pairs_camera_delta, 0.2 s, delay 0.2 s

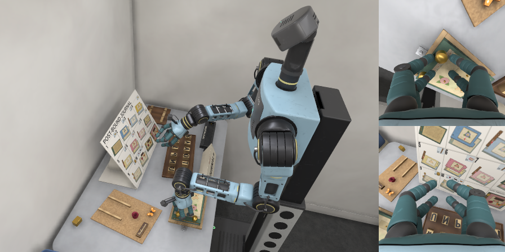R -131 64 1284, -81 52 28, -17 -65 74, 16, tips 19 -16 131, 19 16 131, -19 16 131, -19 -16 131. L -30 361 1175, -2 74 67, -43 -61 67, 27, tips 18 21 131, 19 -22 131, -19 -21 131, -19 21 131. Base. Camera 1083, 9 -76 -64

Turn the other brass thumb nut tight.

R: position x=+0 y=+0 z=+0 thumb thumb_x=+0 thumb_y=+0 thumb_z=+0 middle middle_x=+0 middle_y=+0 middle_z=+1 | L: position x=+0 y=+0 z=+0 rotation rx=+0.0 ry=-0.5 rz=-0.5 grip=-8 thumb thumb_x=+0 thumb_y=-5 thumb_z=+0 index index_x=+0 index_y=+4 index_z=+0 middle middle_x=+0 middle_y=+5 middle_z=+0 ring ring_x=+0 ring_y=-5 ring_z=+0 | base forward=+0 left=+0 turn_left=+0.0
